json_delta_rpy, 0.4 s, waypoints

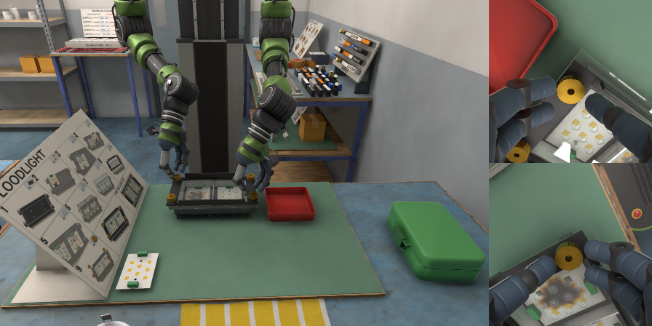R 378 -93 860, -1 0 -100, -91 42 1, 22, tips 0 -20 145, 12 20 146, -12 19 146. L 477 130 862, -1 1 -100, 52 -85 -1, 23, tips 0 21 145, 12 -20 146, -12 -20 146. Base. Camera 1183 70 1347, -87 4 -50, 5 100 1

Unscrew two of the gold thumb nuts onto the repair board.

{"right": {"position": {"x": 1.4, "y": 0.9, "z": 0.5}, "rotation": {"roll": -0.1, "pitch": -0.2, "yaw": -57.2}, "grip": 0.20, "thumb": {"thumb_x": 0.0, "thumb_y": -1.5, "thumb_z": 0.0}, "index": {"index_x": 0.0, "index_y": 1.4, "index_z": -0.1}, "middle": {"middle_x": 0.0, "middle_y": 2.8, "middle_z": 0.0}}, "left": {"position": {"x": 1.9, "y": -0.1, "z": 0.4}, "rotation": {"roll": -0.6, "pitch": 0.1, "yaw": -57.2}, "grip": 0.21, "thumb": {"thumb_x": 0.0, "thumb_y": 1.6, "thumb_z": 0.0}, "index": {"index_x": 0.0, "index_y": -1.2, "index_z": -0.1}, "middle": {"middle_x": 0.0, "middle_y": -1.6, "middle_z": 0.0}}, "base": {"forward": 0.1, "left": 0.0, "turn_left": 0.0}}
